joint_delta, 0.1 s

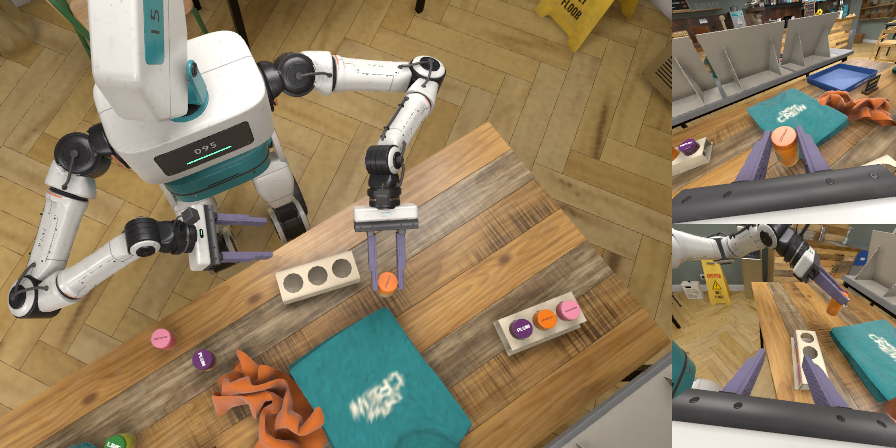R joints 68 44 -55 138 -99 62 14, 341 33 148, 18 79 -59, 97 -23 0, 68. L joints 49 70 -35 129 56 -56 -144, 549 236 169, 82 -32 -47, -36 -93 0, 43. Torso joints 230. Base. Camera 698 54 1220, -28 12 -95, 42 91 0

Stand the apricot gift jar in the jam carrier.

R500500499499500500499500 L500499500499500500499490 B450501484
